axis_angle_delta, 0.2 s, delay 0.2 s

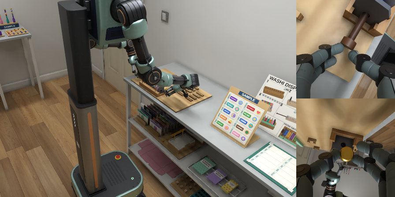R 436 -68 81, -13 76 -64, -92 -33 -21, 21, tips 0 -17 147, 12 25 147, -12 18 147. L 395 254 51, 11 -45 -89, -82 -54 17, 12, tips 0 13 145, 12 -11 146, -12 -22 147. Base. Camera -451 -1199 943, 46 70 -55, 85 -52 4

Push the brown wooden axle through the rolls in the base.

right position: 0.0 0.0 0.0; gripper: 1.7; thumb: 0.0 0.2 -0.1; index: 0.0 0.0 0.0; middle: 0.0 -0.3 -0.1
left position: 0.0 -0.7 0.0; rotation: -0.98 -0.19 0.00 1.4; gripper: 1.1; thumb: 0.0 -0.1 0.0; index: 0.0 0.0 0.0; middle: 0.0 0.0 0.0
base: 0.0 0.0 0.0
